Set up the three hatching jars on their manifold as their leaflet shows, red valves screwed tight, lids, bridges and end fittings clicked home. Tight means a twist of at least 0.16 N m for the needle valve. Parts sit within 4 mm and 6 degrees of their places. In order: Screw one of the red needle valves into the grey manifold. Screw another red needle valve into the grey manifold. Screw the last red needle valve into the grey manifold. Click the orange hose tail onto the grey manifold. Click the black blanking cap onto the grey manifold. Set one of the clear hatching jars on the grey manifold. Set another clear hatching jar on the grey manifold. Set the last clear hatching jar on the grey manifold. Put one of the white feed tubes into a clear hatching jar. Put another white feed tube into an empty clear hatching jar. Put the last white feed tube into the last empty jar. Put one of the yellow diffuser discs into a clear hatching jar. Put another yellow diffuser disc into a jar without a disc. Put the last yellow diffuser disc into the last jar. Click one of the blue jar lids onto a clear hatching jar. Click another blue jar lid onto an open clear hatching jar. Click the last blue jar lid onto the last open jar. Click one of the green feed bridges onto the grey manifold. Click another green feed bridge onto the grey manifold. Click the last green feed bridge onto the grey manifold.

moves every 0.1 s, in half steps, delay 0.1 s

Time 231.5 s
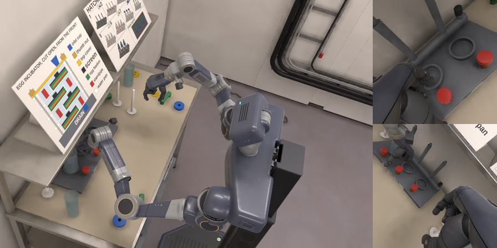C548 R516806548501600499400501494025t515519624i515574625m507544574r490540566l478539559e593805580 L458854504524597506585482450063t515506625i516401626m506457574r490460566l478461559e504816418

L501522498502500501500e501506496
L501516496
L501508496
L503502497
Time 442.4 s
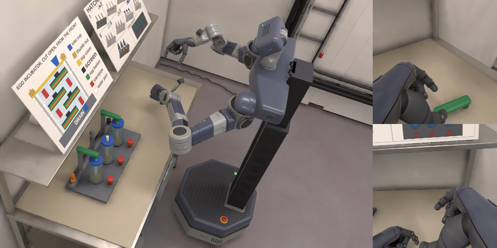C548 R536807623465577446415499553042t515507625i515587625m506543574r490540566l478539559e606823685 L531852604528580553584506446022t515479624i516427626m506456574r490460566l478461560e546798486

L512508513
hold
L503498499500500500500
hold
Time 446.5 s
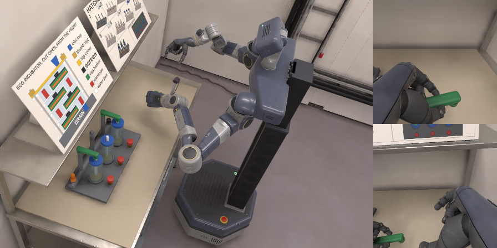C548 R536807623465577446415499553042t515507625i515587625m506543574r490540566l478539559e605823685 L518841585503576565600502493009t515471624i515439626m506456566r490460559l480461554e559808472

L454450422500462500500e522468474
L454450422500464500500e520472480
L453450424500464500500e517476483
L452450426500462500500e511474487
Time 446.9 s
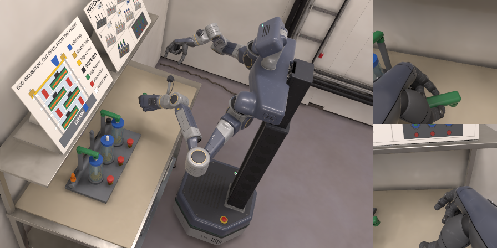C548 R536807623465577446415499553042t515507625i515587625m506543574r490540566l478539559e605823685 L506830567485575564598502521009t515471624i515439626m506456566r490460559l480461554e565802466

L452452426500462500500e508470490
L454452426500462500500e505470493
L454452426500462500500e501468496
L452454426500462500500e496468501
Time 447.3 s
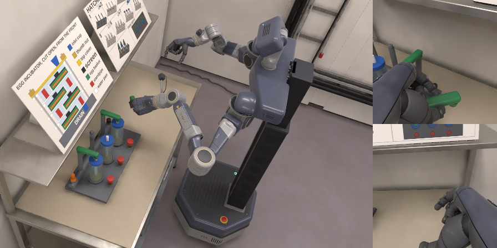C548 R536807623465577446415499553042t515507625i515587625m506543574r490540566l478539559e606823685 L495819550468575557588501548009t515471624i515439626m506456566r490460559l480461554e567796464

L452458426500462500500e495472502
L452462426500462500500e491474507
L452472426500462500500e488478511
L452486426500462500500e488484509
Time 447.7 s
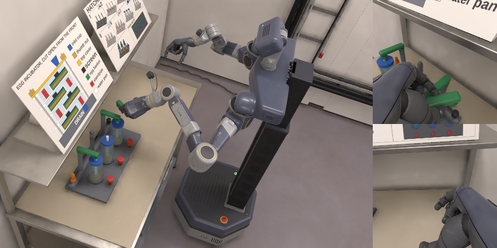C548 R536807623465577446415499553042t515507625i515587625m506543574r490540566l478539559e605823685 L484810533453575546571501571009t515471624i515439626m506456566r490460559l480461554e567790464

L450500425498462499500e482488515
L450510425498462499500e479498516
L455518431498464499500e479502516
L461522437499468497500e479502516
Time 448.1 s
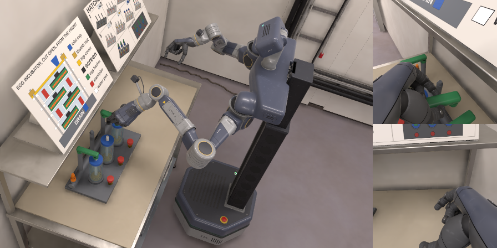C548 R536807623465577446415499553042t515507625i515587625m506543574r490540566l478539559e605823685 L472810516443576531548500588009t515471624i515439626m506456566r490460559l480461554e564788466

L470516453498476499500
L482512468498484499500
L493506485500492500500
hold
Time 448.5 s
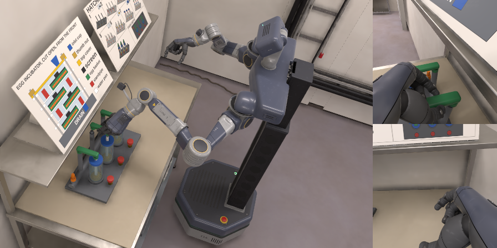C548 R536807623465577446415499553042t515507625i515587625m506543574r490540566l478539559e606823685 L465814505439577519531500595009t515471624i515439626m506456566r490460559l480461554e561788468

hold
hold
L501504503499494502500
L501510504499490504500
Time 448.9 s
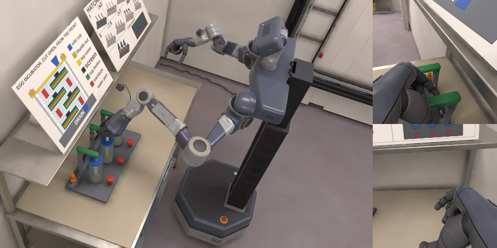C548 R536807623465577446415499553042t515507625i515587625m506543574r490540566l478539559e606823685 L464814504439577518529500596009t515471624i515439626m506456566r490460559l480461554e560789468

L502512505
L503510503
L503506499
L503506499
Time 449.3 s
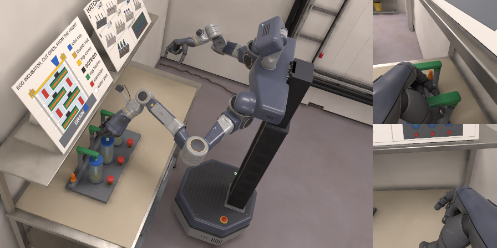C548 R536807623465577446415499553042t515507625i515587625m506543574r490540566l478539559e606823685 L464817505437576516526501597009t515471624i515439626m506456566r490460559l480461554e559790470

L503506499
L502508501
L501510503
L501512503e497502501
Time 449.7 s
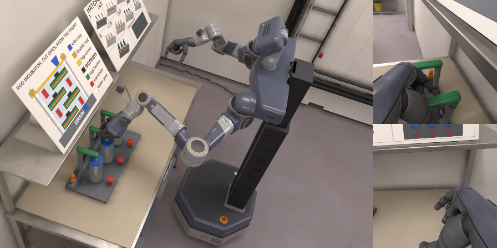C548 R536807623465577446415499553042t515507625i515587625m506543574r490540566l478539559e606823685 L464819505437576516526501597009t514471624i515438626m506456566r490460559l480461554e559791470

Le499498502
hold
hold
hold
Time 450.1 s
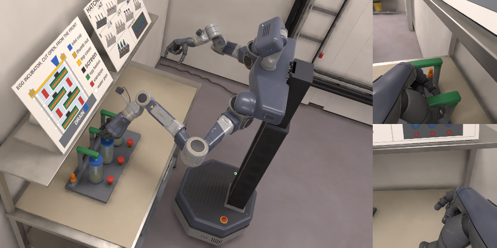C548 R536807623465577446415499553042t515507625i515587625m506543574r490540566l478539559e605823685 L464820505437576516526501597009t515471624i515439626m506456566r490460559l480461554e559791470

L502502501t500494499i501508498m500501507r500500506l499499505
Lt501486497i502515495m500501505r500499504l499499503
L502504501500502500500t502478493i504523491m500500501r499499500l500499500
L502508501t503471489i505529487m500500497
L502512501497504501500t503468487i506532485m500500497r500500497
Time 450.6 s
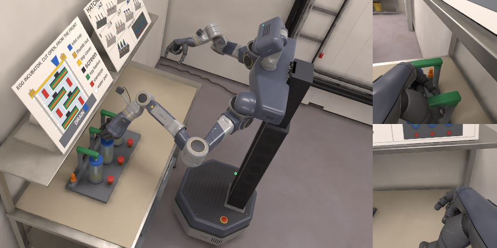C548 R536807623465577446415499553042t515507625i515587625m506543574r490540566l478539559e605823685 L464820505437576516526502596008t515470624i515439626m506457571r490459563l479461557e559791469

L502516501496506501500t503467486i506532484m500500497r500499497l500499498
L500520500496506499500m500500497l500499498
L499524502496504499500m500500497r500499497l500499498
L499526502496504499500m500500497l500499498
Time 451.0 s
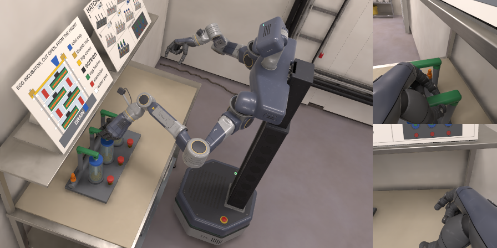C548 R537807623465576446415499553042t515507625i515587625m506543574r490540566l478539559e605823685 L464821505436575516529505595007t517470624i517440626m506457567r490458559l479460554e560792469

L497526501499504497500
L497526501t501468486i505533483m500499498r500499498l500499498
hold
L497518501503496497500
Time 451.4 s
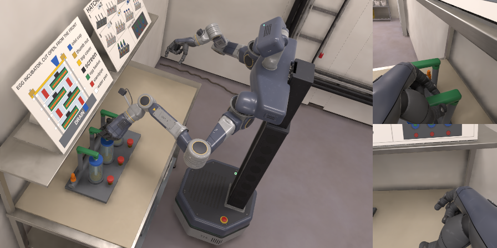C548 R537807623465576446415499553042t515507625i515587625m506543574r490540566l478539559e605823685 L464821505436575516532507595007t518470624i517440626m506456564r490458557l478458552e561792468

L497512501506494496500
hold
L499512502
hold
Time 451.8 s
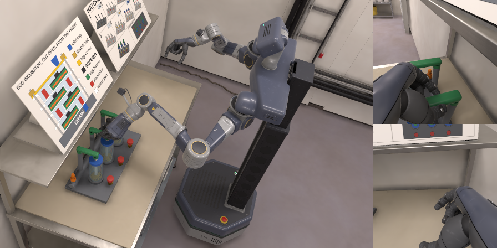C548 R536807623465576446415499553042t515507625i515587625m506543574r490540566l478539559e605823685 L464821505437576516529504595008t518470624i517440626m506456563r490457556l478458551e560792469

hold
Lt501483495i502517494
L499510502503498499500t500499500i500501500
L499504502505494498500t500501500i500499500
L499498504505494498500t500502500i500497500
L499496504504496499500t500503500i500496500
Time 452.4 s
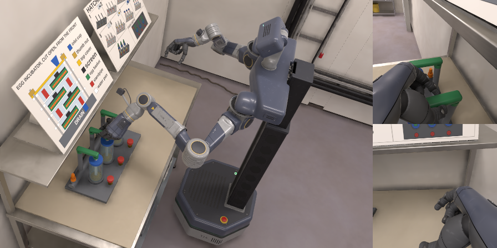C548 R536807623465577446415499553042t515507625i515587625m506543574r490540566l478539559e605823685 L464821504437576516527502596011t518473625i517439626m506456563r490457556l478458551e560792469

L501496504502498501500t499503500i499494500m500501503r500501502l500501501
Lt498502500m500500506r500500504l501503503
Lt498500500i498498500m500501507r500501506l500501504
Lt498494500i499506500m500500508r500502510l501502508
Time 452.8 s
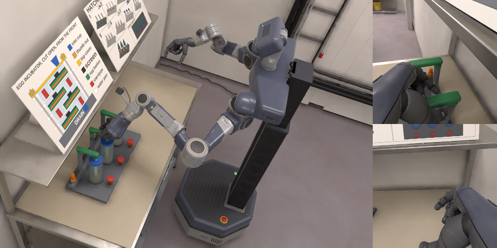C548 R536807623465577446415499553042t515507625i515587625m506543574r490540566l478539559e605823685 L464820505437576516526501597017t516476625i516433626m506456567r490457559l478460553e559792469

Lm500500506r500502507
Lt499494500i500508500r500501504
Lt500495500i500503499
Lt500495499i501508498l500499499
Lt501490497i502513496m500500497r500500498l500500498
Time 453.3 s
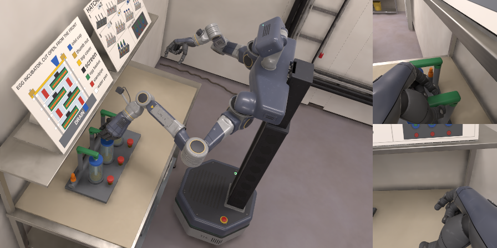C548 R536807623465577446415499553042t515507625i515587625m506543574r490540566l478539559e605823685 L464820505437576516526501597009t515471625i515437626m506456574r490460566l479461560e559792470

Lt501485495i503517494r500500497l501500497
Lm500500497l501500497
Lt502483495i503516495m500500497r500500497
Lt501484495m500500497r500500497l501500497
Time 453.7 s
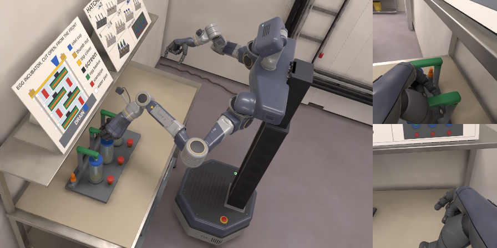C548 R536807623465577446415499553042t515507625i515587625m506543574r490540566l478539559e605823685 L464820505437576516526501597008t515471625i516439626m507456571r490460563l479461557e559792470

Lm500500497
Lm500500497r500500497l500500498
Lm500500497l500500498
L502498501
Lm500500497r500499497l500499498e497494501
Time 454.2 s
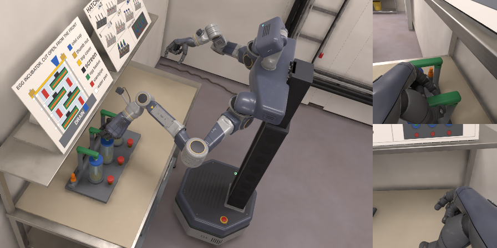C548 R536807623465577446415499553042t515507625i515587625m506543574r490540566l478539559e605823685 L464820505437576516526501597008t516470624i516439626m507456566r490460559l479461553e559792469

L500496500t501486496i502514495m500500497
Lt501489497i501512496
Lt501491498i501510497m500499498r499499499l500499499
L502496501i501508498m500499500r499498500l500499500
Lt501491498i501508498m500500501r499499500
L502496501
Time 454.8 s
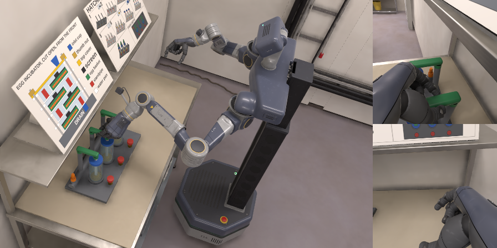C548 R536807623465577446415499553042t515507625i515587625m506543574r490540566l478539559e605823685 L464820505437576516526501597010t515471625i516439626m507455563r490458557l478459551e559791469

Lt501493498i501506498
Lt500498500i500502500
Lt500501500i500499500m500499499
Lt500502500i500498500
Lt501503500i500497500
Lt501504500i500496500
Lt501511500i500488500m500502504r500501504l500500502
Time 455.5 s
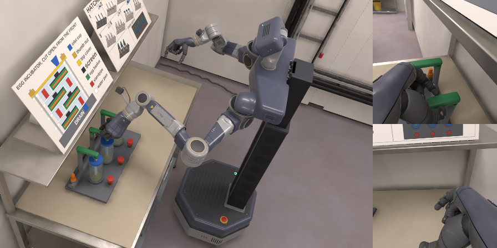C548 R536807623465577446415499553042t515507625i515587625m506543574r490540566l478539559e605823685 L464820505437576516526501597014t515474625i515436626m507455563r490458557l478459552e559791469

Lt500517500i500481499m500501504l500501503
Lt500521500i500478499m500502507
Lt500513499m499500506r501502504l501502504
Lm499500506
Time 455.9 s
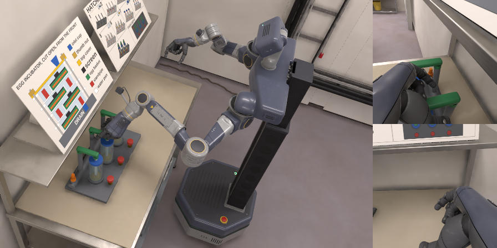C548 R536807623465577446415499553042t515507625i515587625m506543574r490540566l478539559e605823685 L464820505437576516526501597043t515493625i515414626m507457569r490459561l478460555e559791469

Lr500501503l501501503
Lm500500502r500500502
Ll500500502
L504494501m500500501r500500502
L506484500
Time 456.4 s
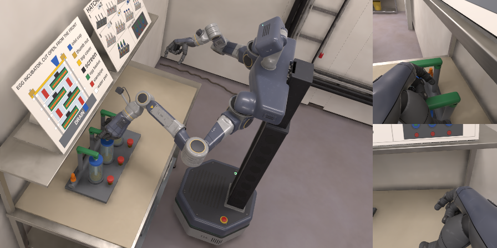C548 R536807623465577446415499553042t515507625i515587625m506543574r490540566l478539559e605823685 L464820505437576516526501597048t516496624i515410625m506457574r490460565l479461558e559791469

L511474498
L531474490r500499500
L550478486e530486477
L559486483
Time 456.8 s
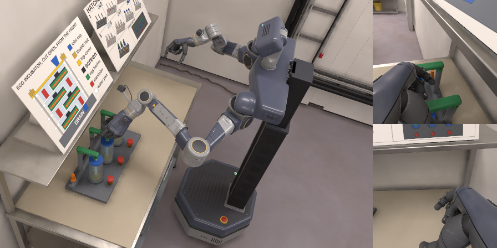C548 R536807623465577446415499553042t515507625i515587625m506543574r490540566l478539559e605823685 L467816504437576516526501597048t516496624i515410625m506456574r490460566l479461559e561790468

L559498483
L556520486
L554542485e537520475
L552564487e543530475
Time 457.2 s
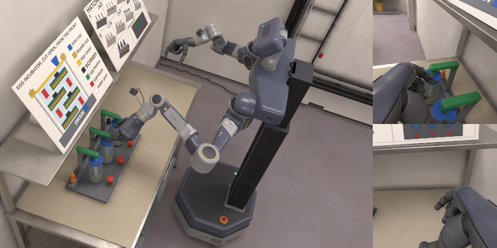C548 R536807623465577446415499553042t515507625i515587625m506543574r490540566l478539559e605823686 L479816500437576516526501597048t516496624i515410625m506456574r490460566l479461559e570791462

L550582486e541540481
L545592486e539552486
L542594489e538552490
L539598491e534548495
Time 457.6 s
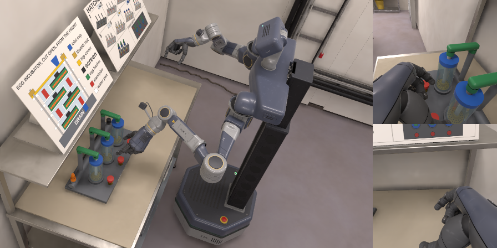C548 R536807623465577446415499553042t515507625i515587625m506543574r490540566l478539559e605823685 L489833497437576516526501597048t516496624i515410625m506456574r490460566l479461559e579799457

L535596491498500499500e528546499
L531588492e525544502
L525578494e523538502
L521560495e516528503
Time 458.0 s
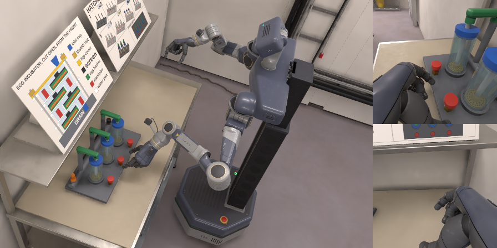C548 R536807623465577446415499553042t515507625i515587625m506543574r490540566l478539559e605823685 L497854495437576516526502597048t516496624i515410625m506456574r490460566l479461559e587809456

L516540497
L509520499
L504506499
hold
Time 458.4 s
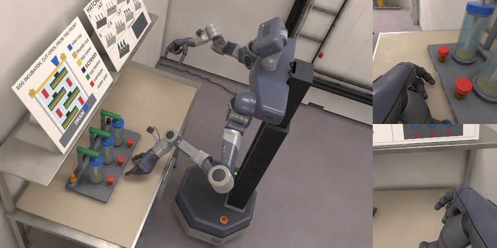C548 R536807623465577446415499553042t515507625i515587625m506543574r490540566l478539559e605823685 L500864495437576516526502597048t516496624i515410625m506456574r490460566l479461559e590814456

hold
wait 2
L496504501
L490512503499498497500
L488512504
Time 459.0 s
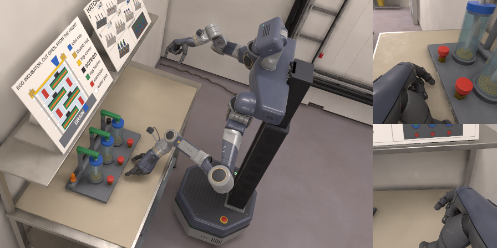C548 R536807623465577446415499553042t515507625i515587625m506543574r490540566l478539559e605823685 L499864494437576515526502597048t516496624i515410625m506456574r490460566l479461559e590814456

L487506506500500500500
L487502506
L487500506
L485500505
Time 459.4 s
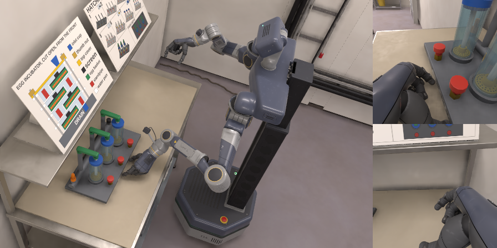C548 R536807623465577446415499553042t515507625i515587625m506543574r490540566l478539559e605823685 L496866495438577515525502597048t514496624i515410625m506456574r490460566l479461559e587816458

L483502507t503500501e478496507
L475504510t505499501
L466504513t507499501
L456506516t511499502
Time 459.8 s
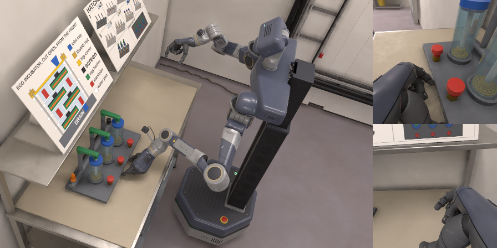C548 R537807623465576446415499553042t515507625i515587625m506543574r490540566l478539559e605823685 L495865495438577515525501597049t508497623i512411625m506456574r490460566l479461559e584815458

L442508520t513498502i504499501
L430508524t516498502i505500501e453506524
L422510528t520497502i506500501e448504528
L419512531t515495502i504508501e449506531
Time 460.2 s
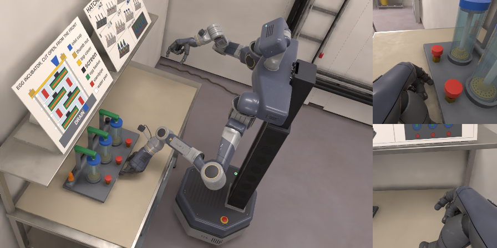C548 R538806622465576446415498553042t515507625i515587625m506543574r490540566l478539559e605823685 L491865496439578514523501597050t503497623i511408625m506456574r490460566l479461559e579815461

L416512532t514485502i504521501m500500497r500500498l500499498e448506532
L418514532t515471500i506535499r500500497l501500497
L427514531t516461497i507545495m500500497l501499497
L446514527t514464497i506540495m500500497r500500497l501499497
